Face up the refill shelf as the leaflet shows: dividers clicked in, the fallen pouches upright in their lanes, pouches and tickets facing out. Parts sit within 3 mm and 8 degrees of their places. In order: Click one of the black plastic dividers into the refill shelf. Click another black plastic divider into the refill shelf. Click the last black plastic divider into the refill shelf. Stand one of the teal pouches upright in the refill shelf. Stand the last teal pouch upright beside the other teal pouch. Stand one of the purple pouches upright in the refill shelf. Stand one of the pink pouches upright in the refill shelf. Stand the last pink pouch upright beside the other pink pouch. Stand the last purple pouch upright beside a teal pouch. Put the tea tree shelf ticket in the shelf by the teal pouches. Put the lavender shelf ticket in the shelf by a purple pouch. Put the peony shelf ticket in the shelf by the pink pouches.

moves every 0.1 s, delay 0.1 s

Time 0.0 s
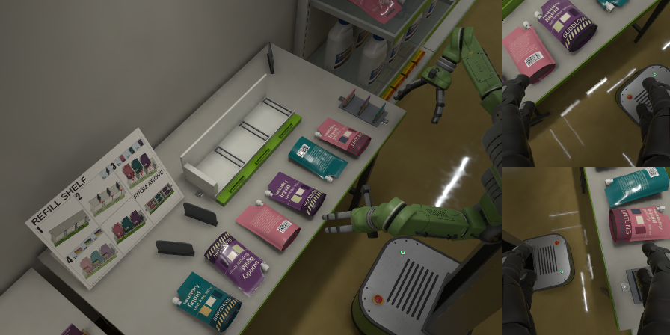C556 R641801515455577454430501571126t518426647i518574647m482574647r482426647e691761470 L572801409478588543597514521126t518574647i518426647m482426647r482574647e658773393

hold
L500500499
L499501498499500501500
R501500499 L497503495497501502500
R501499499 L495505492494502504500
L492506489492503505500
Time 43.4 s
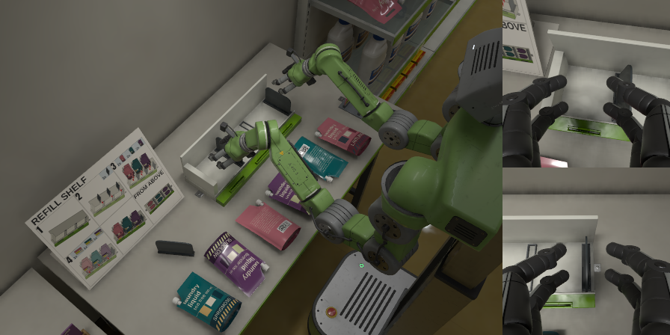C556 R530802548450577540560497580046t519470647i518531647m482531647r482470647e616785478 L476805469444577531549500587045t518531647i518469646m482470647r482530647e561789400

L475505442500489501500
L475505443500489501500
L474505442499489500500
L475505443499489500500
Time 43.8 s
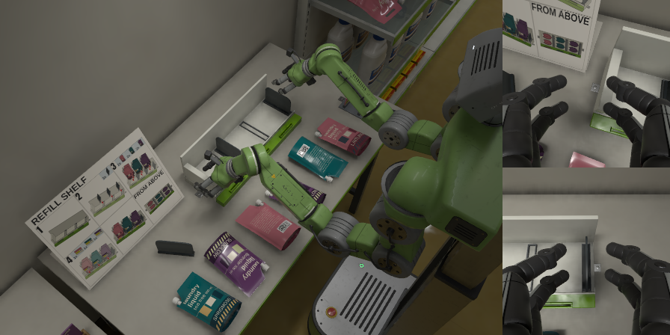C556 R530802548450577540560497580046t519470647i518531647m482531647r482470647e616785478 L466807448440576524537500593045t518531647i518469646m482470647r482530647e561791391

L475505443500490500500
L475505443500490500500
L476505444499490500500
L480509453499491501500
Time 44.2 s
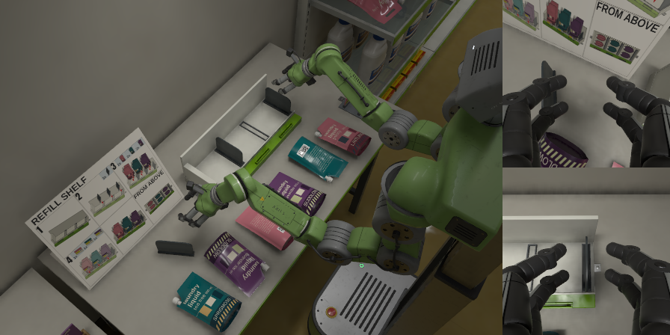C556 R530802548450577540560497580046t519470647i518531647m482531647r482470647e616785478 L453810421438577514522499598045t518531647i518469646m482470647r482530647e559791386

L485515464500493501500
L492518480500496501500
L497517492
L501511498499499500500
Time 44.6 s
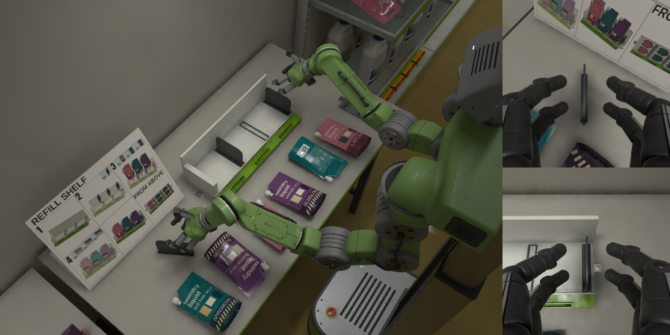C556 R529802548450577540560497580046t519470647i518531647m482531647r482470647e616785478 L446816405436577508512499599045t518531647i518469646m482470647r482530647e557792383

L501504500
L501500501
hold
L501500500t500496500i500503500m500503500r500497500
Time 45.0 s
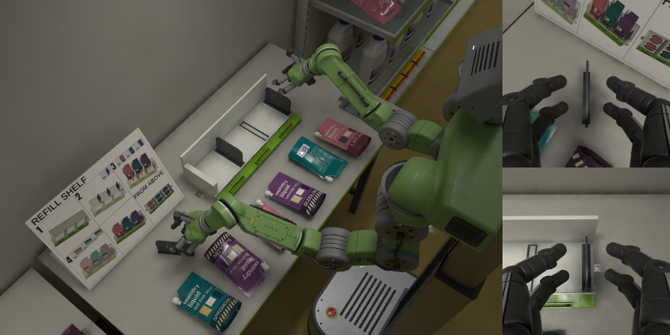C556 R530802548450577540560497580046t519470647i518531647m482531647r482470647e615785478 L446819405436577507511500599045t518531647i518469646m482470647r482530647e558793382

L499507501t500494500i500505500m500505500r500495500
L497515502t500494500m500505500r500495500
L495518501t500494500i500505500m500505500r500495500
L495517501i500505500m500505500r500496500
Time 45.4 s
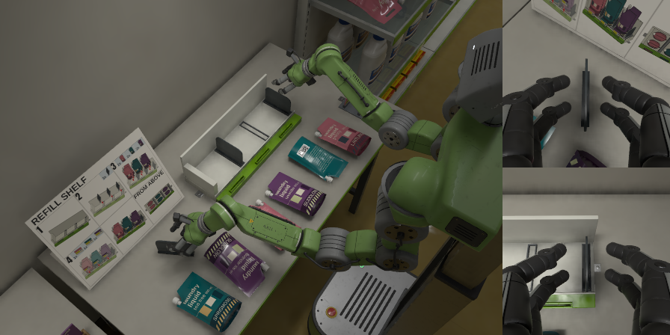C556 R530802548450577540560497580046t519470647i518531647m482531647r482470647e615785478 L445824405436577507511500599035t518525647i518474646m482474647r482526647e558794383

L495516500t500495499i500505499m500506499r500494499
L496516500501500501500t500489496i500515495m500515495r500485495
L496515500t500501500i500501500m500501500r500499500
L497513500m500497501
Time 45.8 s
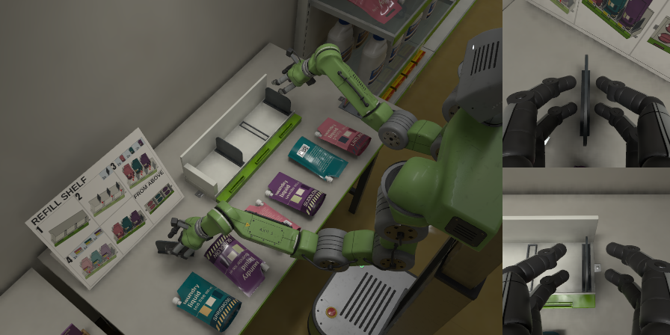C556 R529802548450577540560497580046t519470647i518531647m482531647r482470647e615785478 L442830405436577507511500599022t518518646i518480645m482481645r482519645e557795383

L498508500t500506502
hold
hold
Lt500497500i500502500m500502500r500498500
Lt500495500i500504500m500504500r500495500
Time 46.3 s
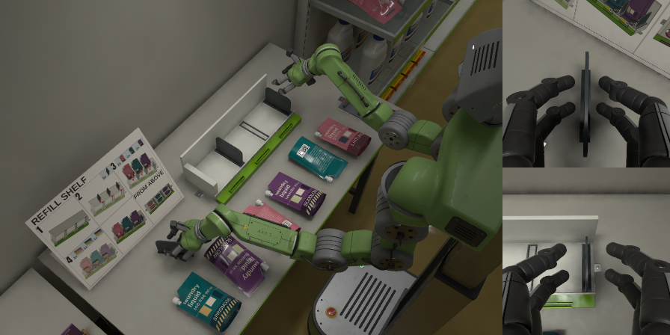C556 R530802548450577540560497580046t519470647i518531647m482531647r482470647e615785478 L441834405436576507511500599027t518522647i518479646m482479646r482521646e556796383

Lt500495500
Lt500495500i500504500m500504500r500495500
Lt500495500i500504500m500504500r500495500
Lt500495500i500504500m500504500r500495500
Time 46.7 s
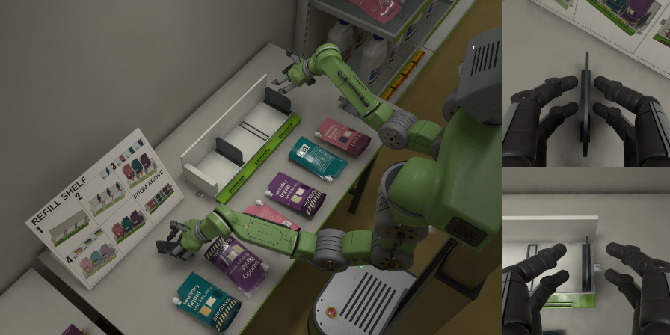C556 R530802548450577540560497580046t519470647i518531647m482531647r482470647e615785478 L441834406436576508511499599016t518515647i518483646m482483646r482516647e556796383

Lt500495500i500504500m500504500r500495500
Lt500495500i500504500m500504500r500495500
Lt500495500i500504500m500504500r500495500
Lt500495500i500504500m500504500r500495500
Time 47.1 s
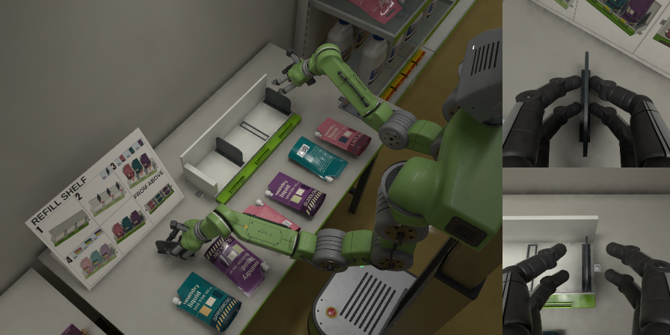C556 R530802548450577540560497580046t519470647i518531647m482531647r482470647e615785478 L441834406436576508511499599007t518510647i518487646m482487646r482511647e556796383

Lt500496500i500504500m500504500r500495500
Lt500500499i500499500m500504500r500496500
Lt500488494i500518492m500517492r500483491
Lt500475485i500534478m500533478r500467477
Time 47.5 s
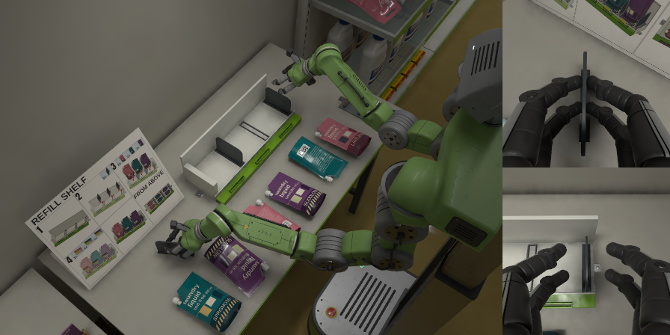C556 R530802548450577540560497580046t519470647i518531647m482531647r482470647e615785478 L441834406436576508511499599002t518507647i518489647m482490647r482507647e556796383

L501498500t500467477i500544466m500543465r500457463
L501492500t500469477
L501485500m500542467r500459465
L502477500t500470478r500459466
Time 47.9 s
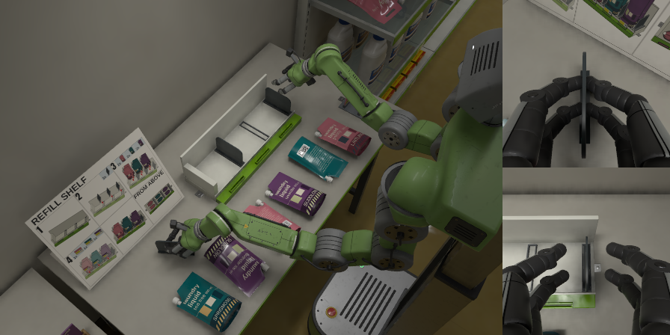C556 R529802548450577540560497580046t519470647i518531647m482531647r482470647e615785478 L441832406436576508511499599000t518504645i518491646m482492645r482505645e556796383

L502470500
L501465499
L500462499
L500467499
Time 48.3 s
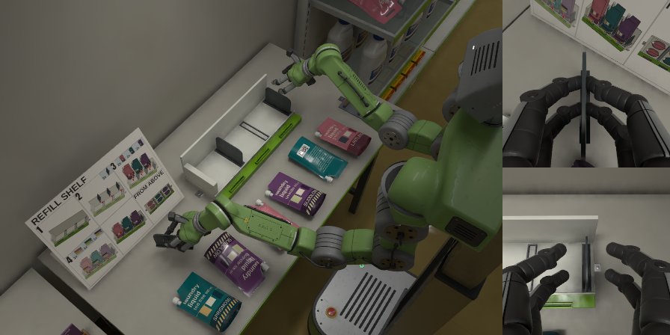C556 R530802548450577540560497580046t519470647i518531647m482531647r482470647e616785478 L441820405436576508511500599000t518504645i518491646m482492645r482505645e555793383

L501476500
L501487500
hold
hold
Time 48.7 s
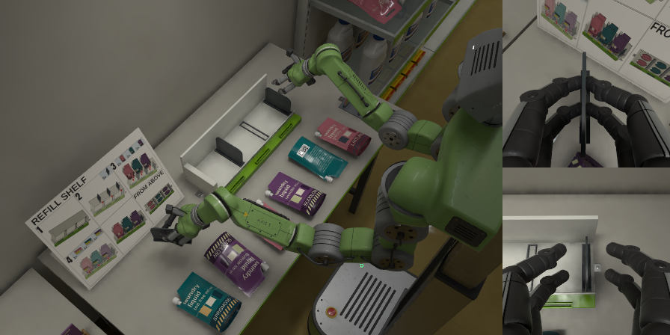C556 R530802548450577540560497580046t519470647i518531647m482531647r482470647e615785478 L441811406436576508511499599000t518504645i518491646m482492645r482505645e552789384

R510498509501503501500 L507493511500501500500
R519497520501507502500 L514486524499503500500
R529496531502510503500 L521479537499505500500
R535495538502511504500 L526476545500506500500
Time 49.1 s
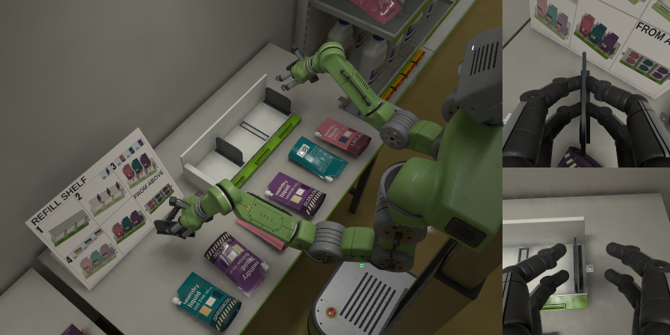C556 R534801553452576544565498576046t519470647i518531647m482531647r482470647e617785479 L445808412436576509514500599000t518504645i518491646m482492645r482505645e553789385

R536495539502511504500 L529475550500507500500
R532495535502511503500 L529476553500508500500
R524496527502509502500 L529480554500508500500
R517497518502506502500 L530484555500508500500
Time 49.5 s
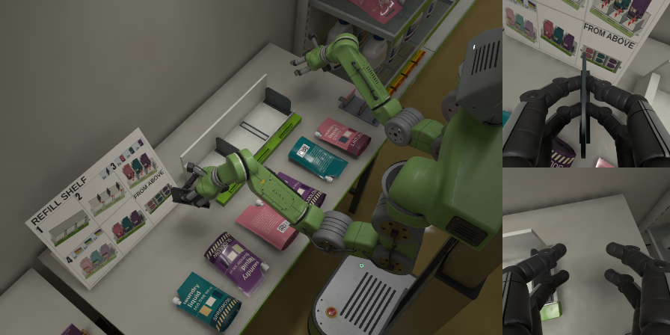C556 R548799569456572553576499565046t519470647i518531647m482531647r482470647e621786482 L457798434437576515524501597000t518504645i518491646m482492645r482505645e556786390

R510498509501503501500 L531489556500508500500
R504499502 L532492557500508500500t500471479i500543466
L531495556500508500500
L531499556500509500500
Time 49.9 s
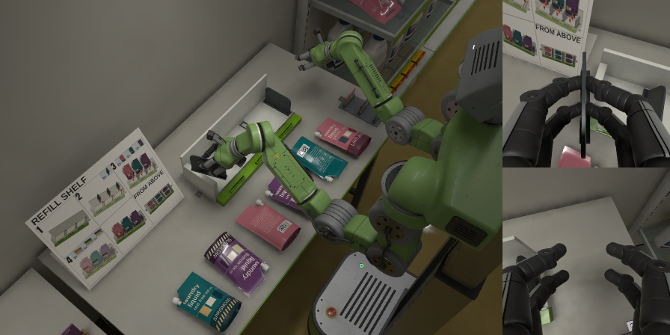C556 R552799573457571555579500562046t519470647i518531647m482531647r482470647e622786483 L470794458438576521535502594000t518504645i518491645m482492645r482505645e559783398

L531503556500509499500
L531506556500508500500
L531510556501508500500
L531513555501508500500
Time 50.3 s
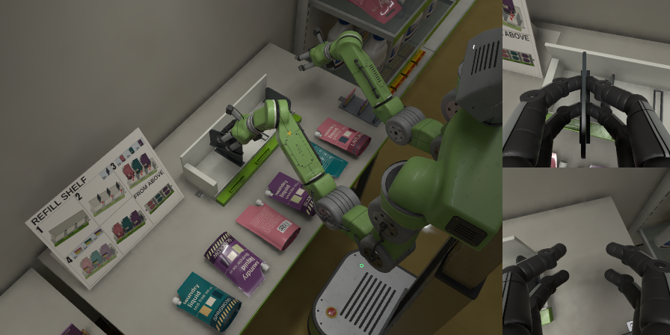C556 R552799573457571556579500562046t519470647i518531647m482531647r482470647e622786483 L483796482441576528545503589000t518504645i518491645m482492645r482505645e561781407

L530517553500508500500
L530522552500508500500
L529526551501508500500
L527528549501508500500
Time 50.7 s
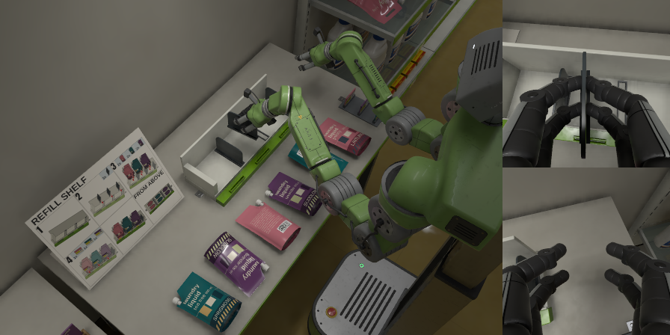C556 R552799573457571556579500562046t519470647i518531647m482531647r482470647e622786483 L496804506445576533555503584000t518504645i518491645m482492645r482505645e563779417

L523529541501507500500
L518530531501505500500
L510527516501503500500
L504522505
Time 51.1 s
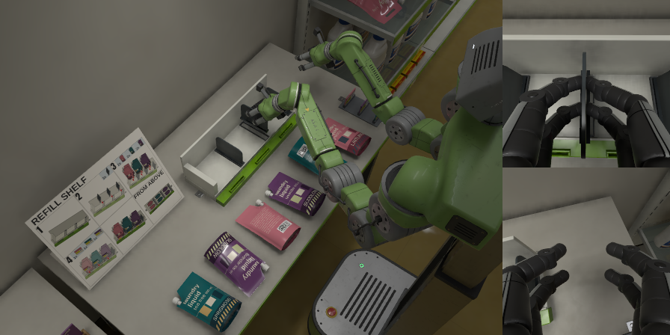C556 R552799573457571556579500562046t519470647i518531647m482531647r482470647e622786483 L505817522448577537561503579000t518504645i518491645m482492645r482505645e565778426

L501512499
hold
L499500498
hold
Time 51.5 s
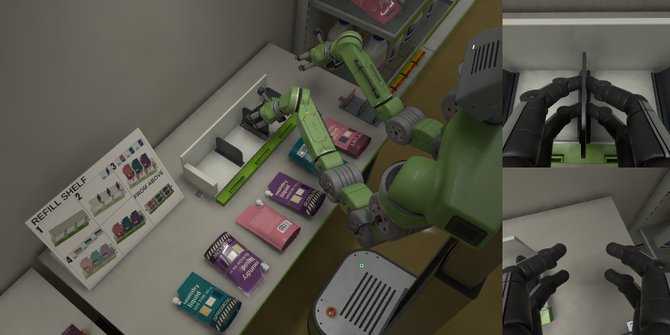C556 R552799573457571556579500562046t519470647i518531647m482531647r482470647e622786483 L505821523448576538562503578000t518504645i518491645m482492645r482505645e565780427

hold
L499504499
L497510498
L498512498501500501500
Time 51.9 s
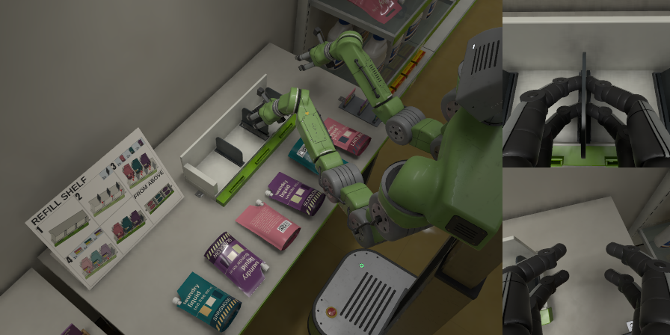C556 R552799573457571556579500562046t519470647i518531647m482531647r482470647e622786483 L505823523448576538562503578000t518504645i518491645m482492645r482505645e565780427

L499510498
L501509499
L500510499
L499513499t500472480m500542466
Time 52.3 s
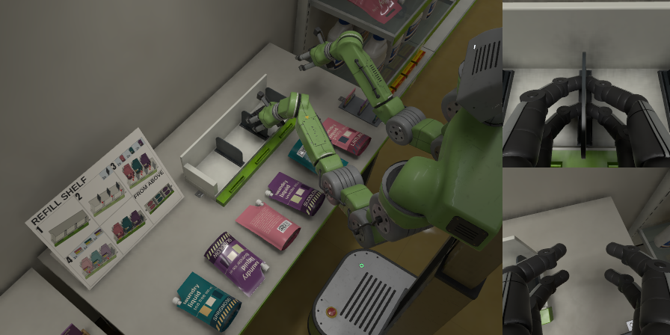C556 R552798573457571556579500562046t519470647i518531647m482531647r482470647e622786483 L504826523447575539562503579000t518504645i518491645m482492645r482505645e565782426

L498516499
L499515498
Lt500470478i500542467m500541468
Le498509502
